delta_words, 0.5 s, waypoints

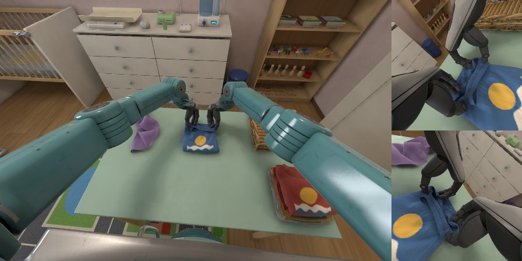R 84 552 461, -3 93 -35, -37 32 87, 32, tips 15 24 124, 21 70 126, 4 70 125. L -21 551 465, -4 93 -37, -50 -34 -79, 32, tips 15 -23 125, 21 -70 125, 4 -70 125. Base. Camera 1381, 0 79 61, 100 0 0

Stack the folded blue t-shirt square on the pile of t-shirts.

R left 3 up 16 away 67 tipaway 34 ccw 6 tipright 2 close 1t500500500i500501499m500501500 L right 15 up 16 away 69 tipaway 34 cw 6 tipright 4 open 1t500500500i500500500m500500500 B500500500
